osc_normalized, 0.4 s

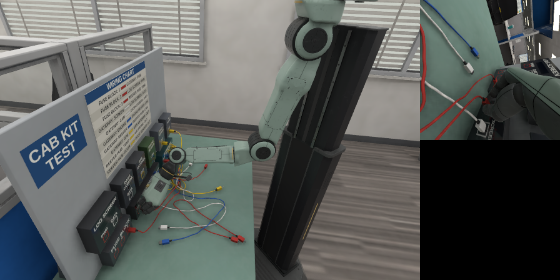R 589 -217 55, 43 -37 -82, 65 76 0, 2, tips 20 41 149, 21 70 151, 8 54 75, -13 52 67. Base. Camera 738 468 816, -47 -70 -53, -84 54 4

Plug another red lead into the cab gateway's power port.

[0.043, -0.037, -0.005, 0.000, 0.000, 0.000, 1.00, 0.000, 0.000, 0.000, 0.000, 0.000, 0.000, 0.000, 0.000, 0.000, 0.000, 0.000, 0.000, 0.000, 0.000, 0.000]
